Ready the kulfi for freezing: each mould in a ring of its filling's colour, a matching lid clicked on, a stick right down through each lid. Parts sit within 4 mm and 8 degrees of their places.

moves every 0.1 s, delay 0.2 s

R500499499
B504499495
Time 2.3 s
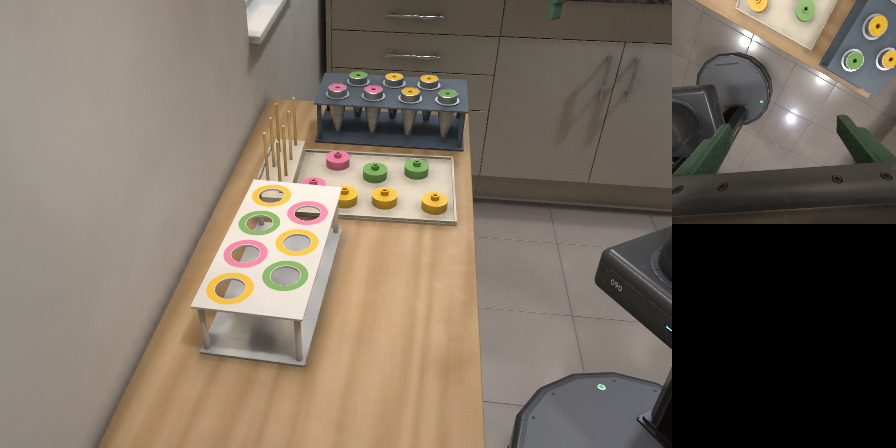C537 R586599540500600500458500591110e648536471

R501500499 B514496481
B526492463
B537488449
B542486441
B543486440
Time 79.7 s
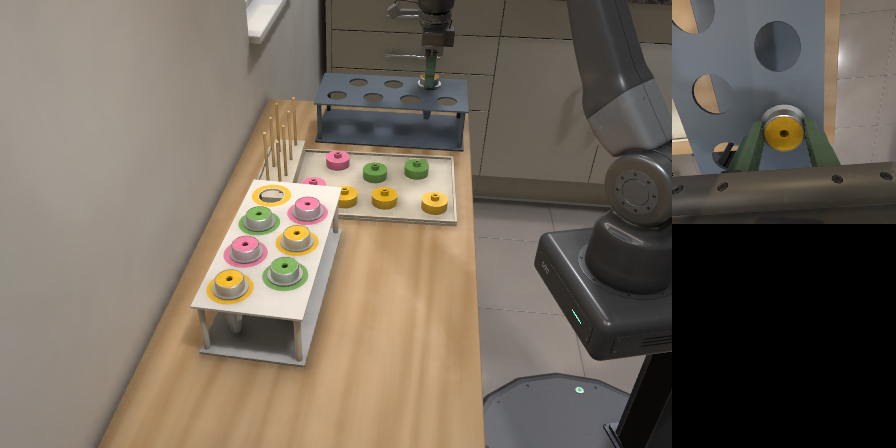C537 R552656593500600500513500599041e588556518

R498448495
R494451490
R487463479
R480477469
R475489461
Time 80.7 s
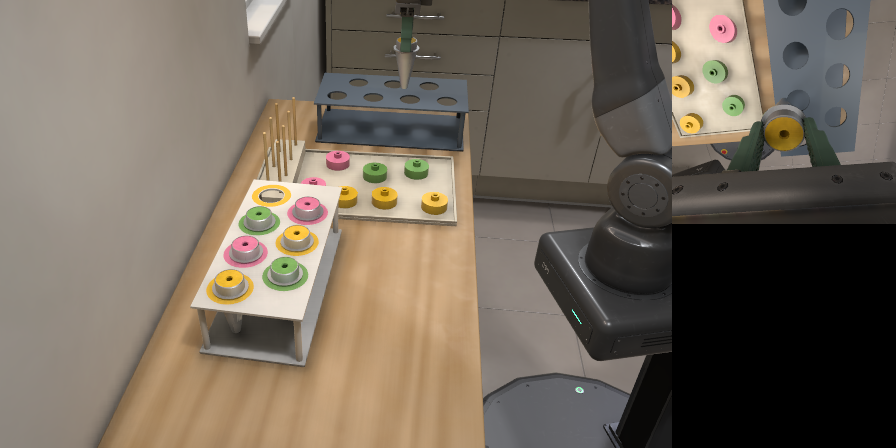C537 R532629566500600500513500599041e589546497

R471501455
R471501455
R471501454
R471501454
R471501455
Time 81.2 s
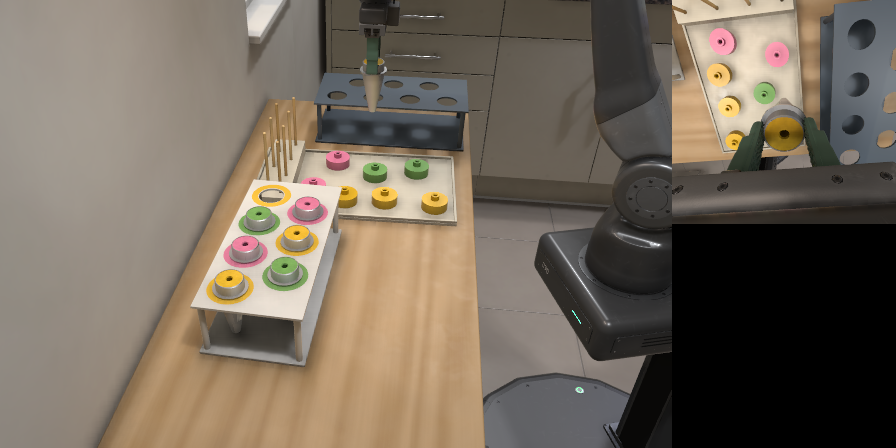C537 R514631542500600500513500599041e585545487

R471501455
R472501454
R472501454
R471500455
R471501455
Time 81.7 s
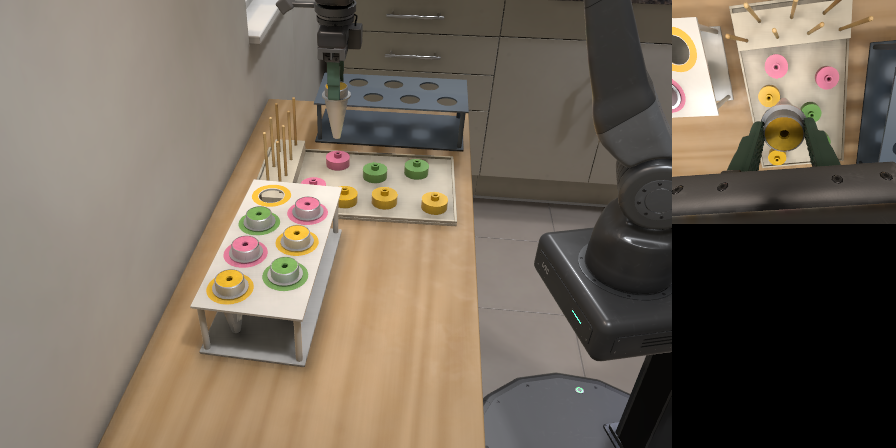C537 R494632515500600500513500599041e577548479

R472501455
R472501455
R472501456
R474501459
R481500469
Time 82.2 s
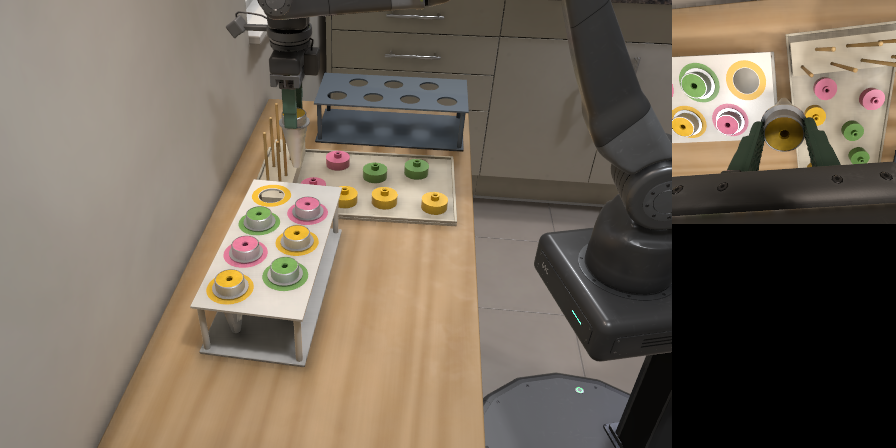C537 R478633493500600500513500599041e566553471

R489499480
R496499491
hold
R501499500
hold
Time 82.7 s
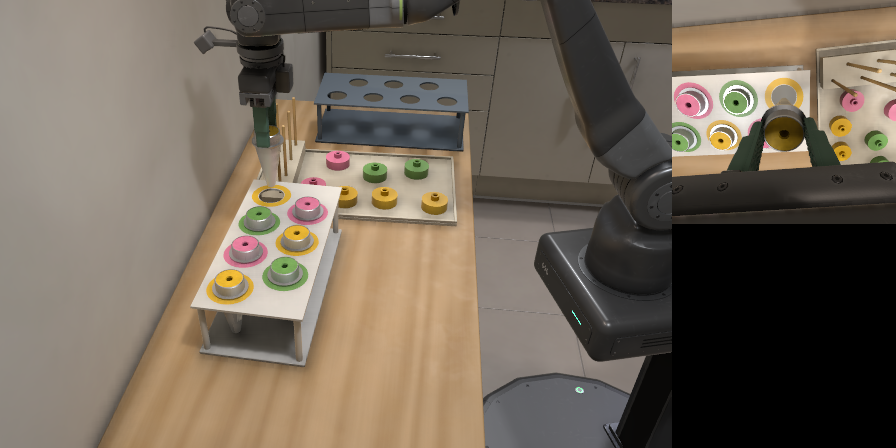C537 R472633484500600500513500599041e561557467

hold
hold
hold
R502498501
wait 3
R500511499
R500524499
R500536499
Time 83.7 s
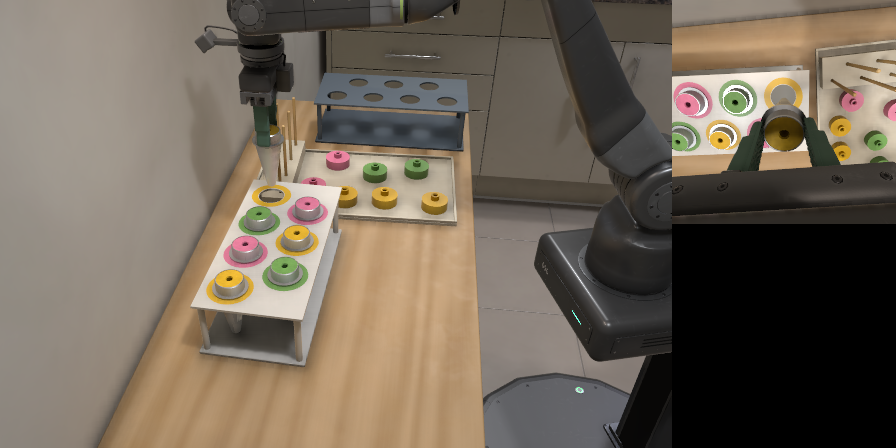C537 R472633484500600500513500599041e561557467

R501542500
R502542500
R502536500
R501524500
R501512500500500500517
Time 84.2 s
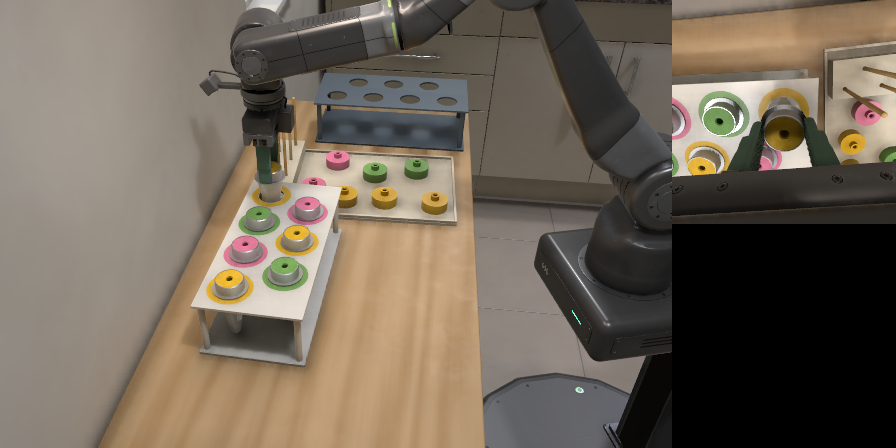C537 R471657484500600500513500599041e555561467

R501504500
hold
hold
R501499499
hold
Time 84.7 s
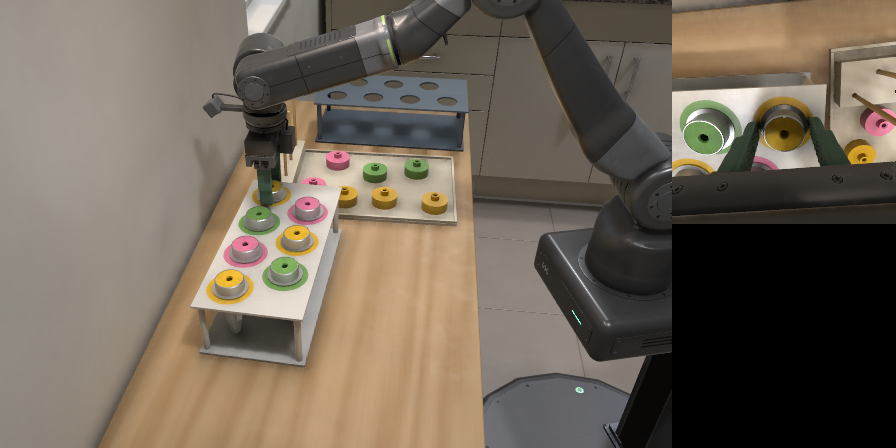C537 R471660484500600500513500599058e554563467

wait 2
R501491500
R502482502500500500470
R506473512500500501500
R511469523
R515473534500500502500
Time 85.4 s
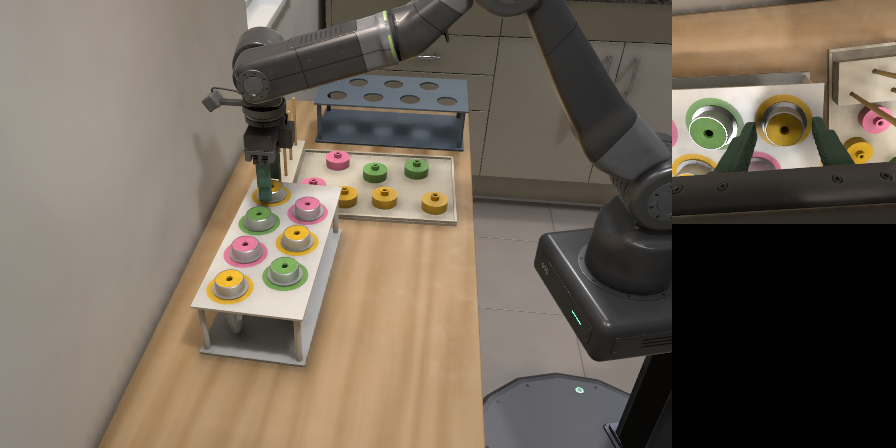C537 R472655485500600500513500599058e557560468

R517484540501500504500
R518501543501500504500
R518516543500500504500
R516528540500500504500
R515533535501501503500
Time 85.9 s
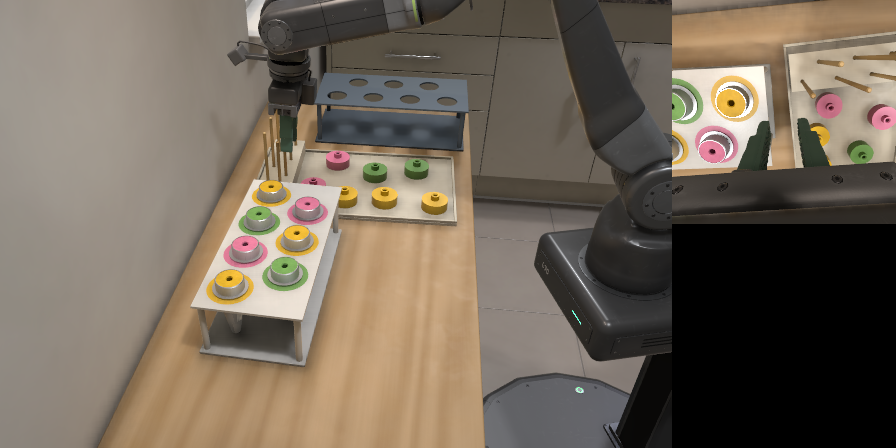C537 R481648505494600500513500599028e566554477

R512538526501501502500
R509540518
R506532510
R503520504
R502509501
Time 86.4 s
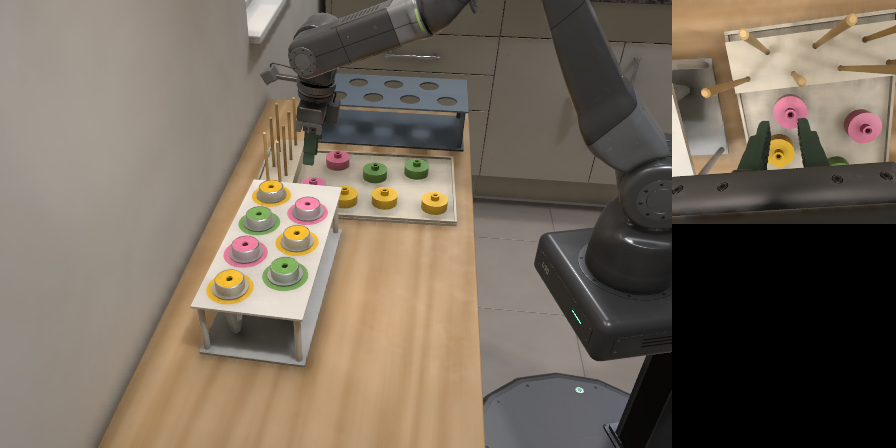C537 R488669521490599501514500599028e561558484

hold
hold
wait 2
R501499499
R501499498
hold
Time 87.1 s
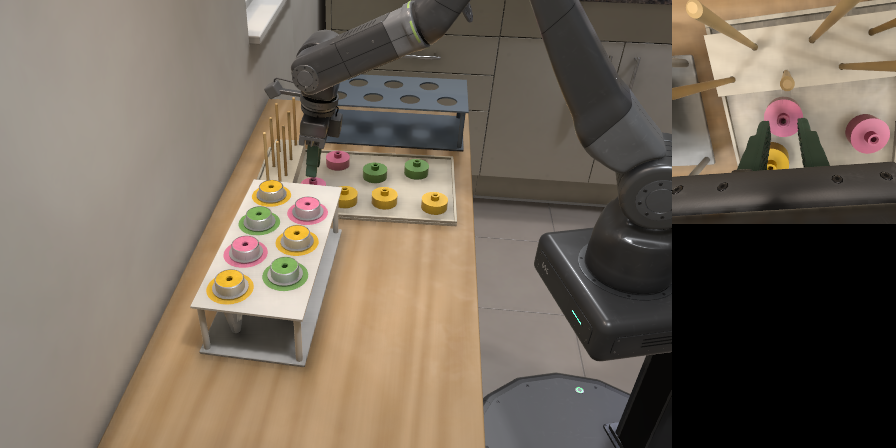C537 R488672521490599501514500599028e560559485

hold
hold
R501504500
R501510500
R501513500
R500512499
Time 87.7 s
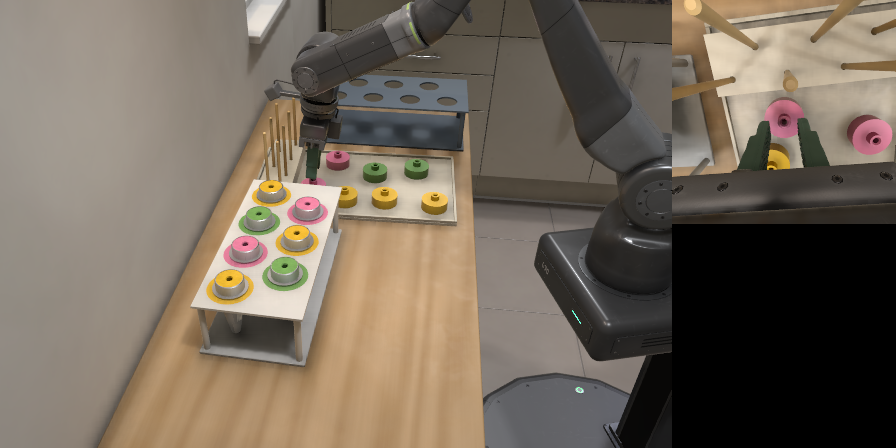C537 R488675521490600501514500599028e559560485

R501509499
R501505499
R501502500
hold
hold
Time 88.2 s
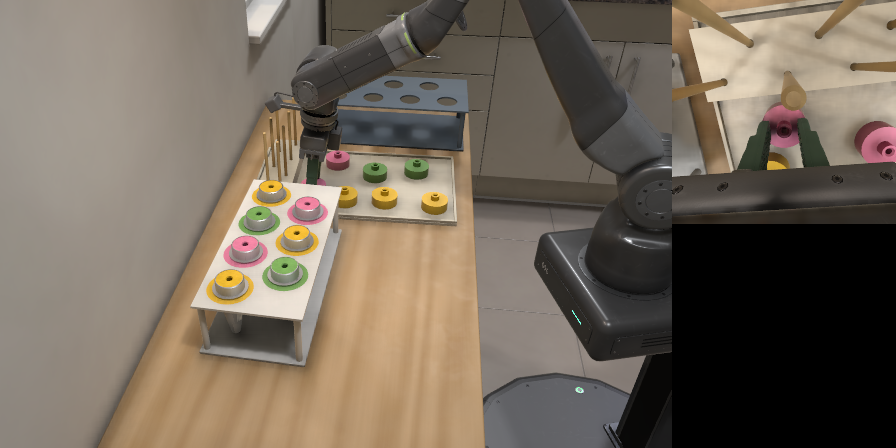C537 R488679521490599501514500599028e557562486

R501499499500499501472
hold
R501499499500500500500
hold
hold
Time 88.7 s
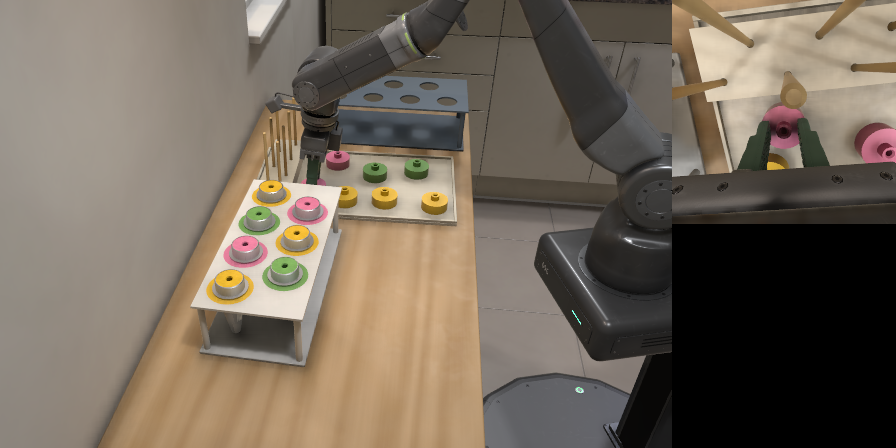C537 R488679521489599501513500599015e557562486

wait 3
R501491499
R501481499
R502466500
R501455499
R500449496
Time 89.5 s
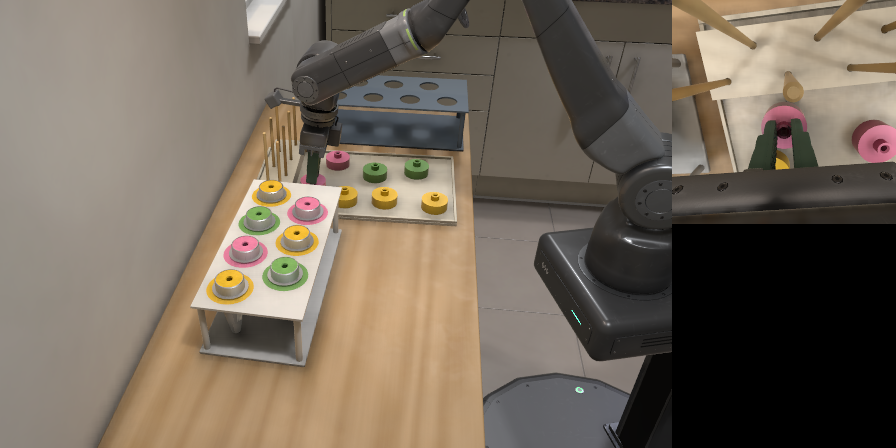C537 R488674521490599501513500599014e561559485

R499448492
R497451485
R494456477
R490469465
R488482455
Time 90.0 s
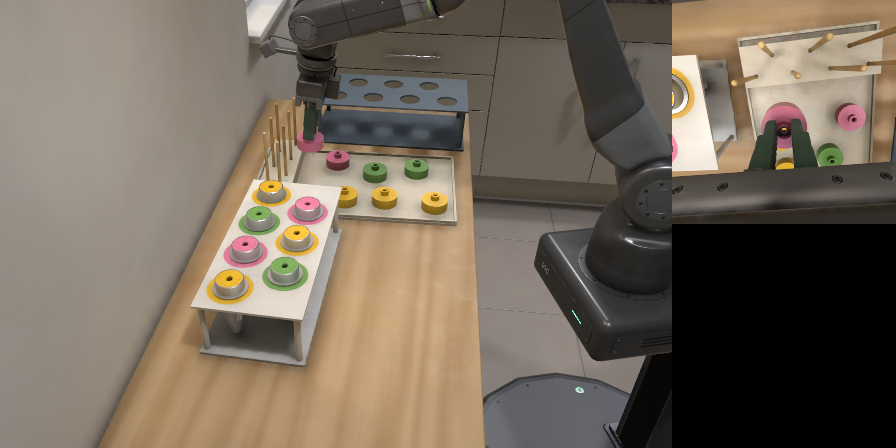C537 R486647516489599501513500599014e571551479

R486493450
R486499449
R486503449
R485503450
R485503450
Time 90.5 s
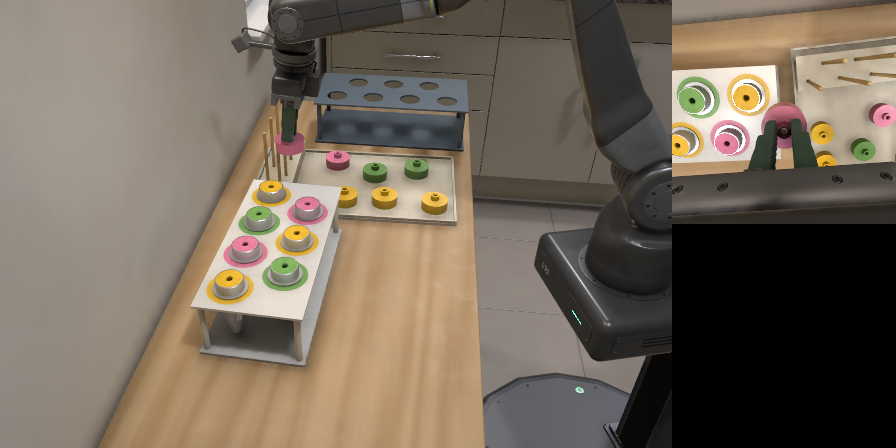C537 R477640491490599502513500599014e568552468

R486504450
R486504450
R485503450
R486504451
R487503454
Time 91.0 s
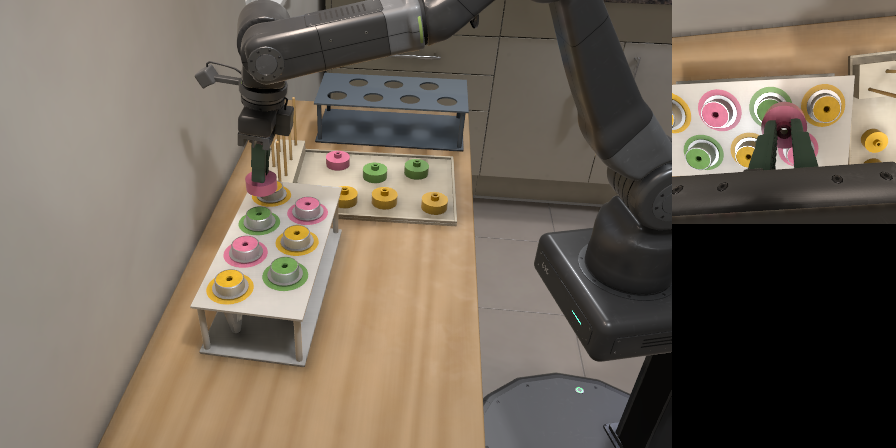C537 R467643464490599502513500599014e561557457

R491502466
R495501479
R498500491
hold
hold
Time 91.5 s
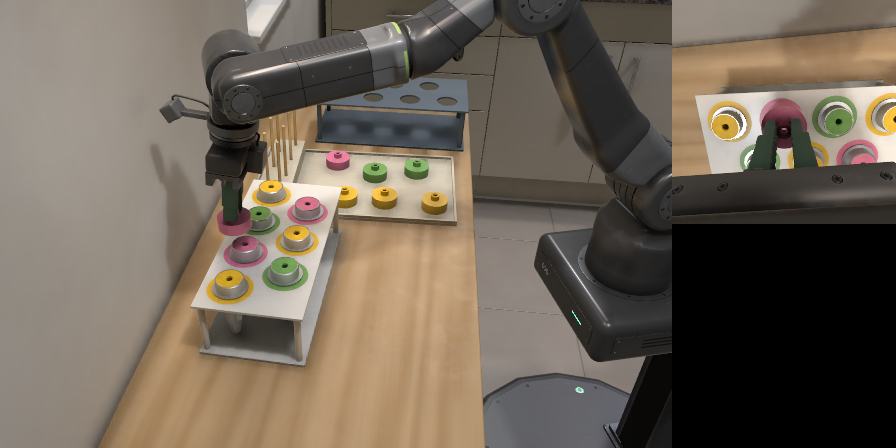C537 R461644445489599501513500599014e556562449

hold
R501499500
hold
R504501500
R509505500
R511509500
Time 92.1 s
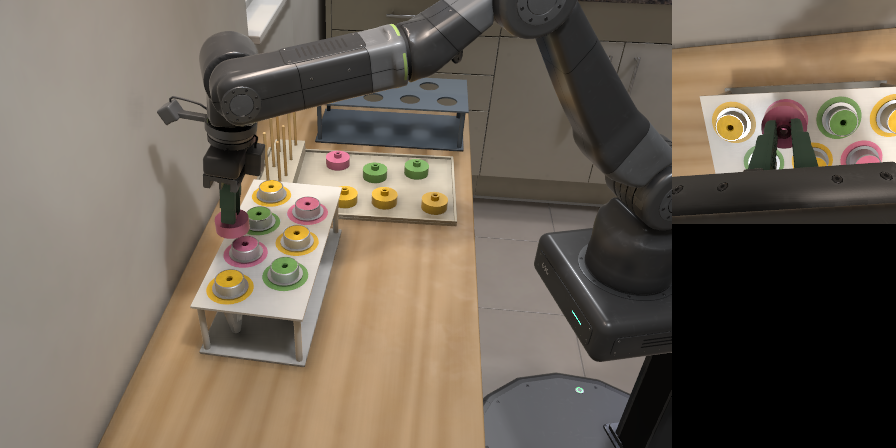C537 R461645445490599501513500599014e557562449

R509513500
R505515500
R502515500
R501513500
R501510500
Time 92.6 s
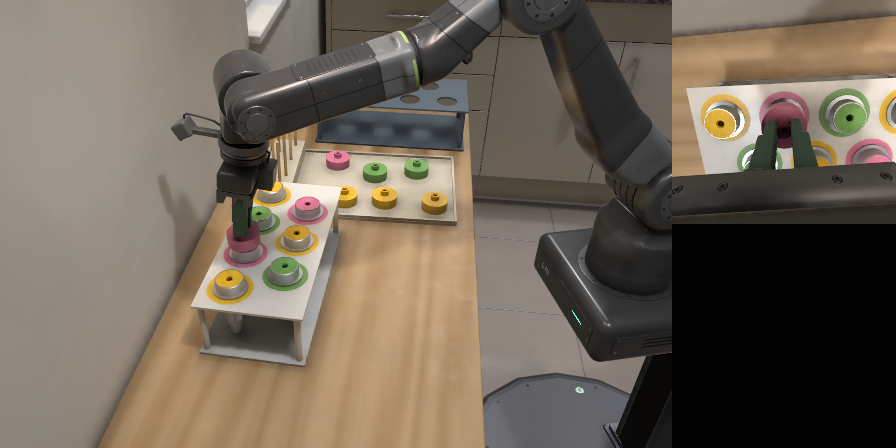C537 R464652445489599501513500599014e557561449

R501506500500500500514
hold
hold
hold
hold
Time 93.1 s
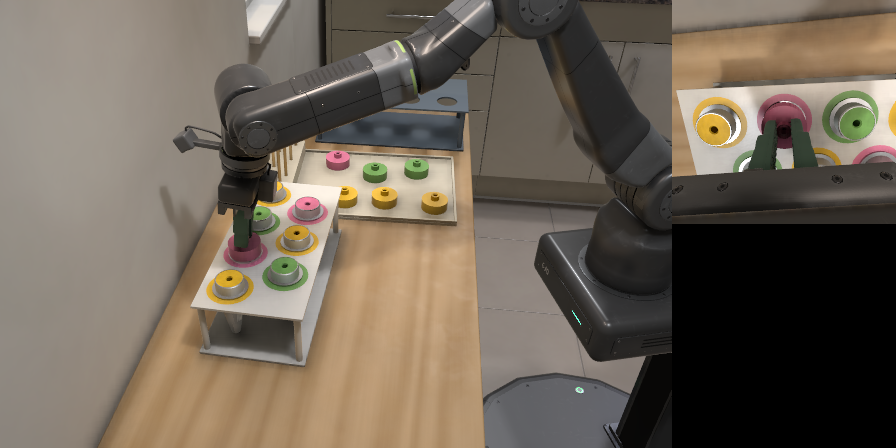C537 R464655445489599501513500599020e557562449

hold
R501500501
R501502501
R501504500
R501506500
R501508500
R501510500
R501511500
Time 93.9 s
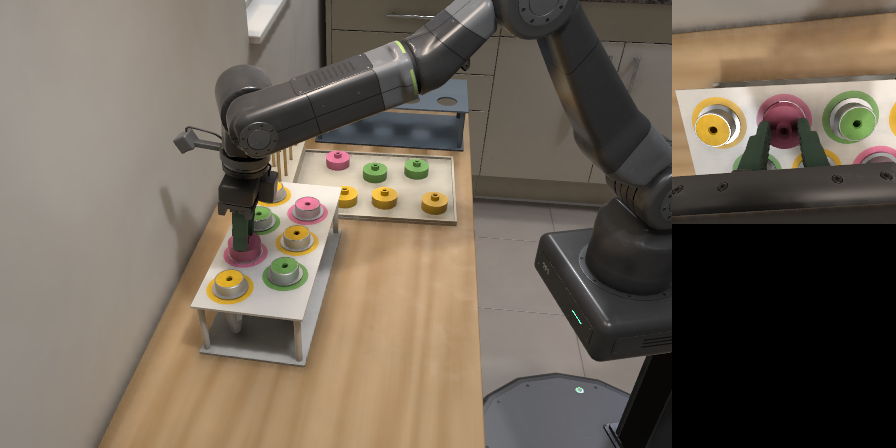C537 R464655445489599501513500599028e556562449

R501513500
R501514500
hold
hold
R501506500
R502498501
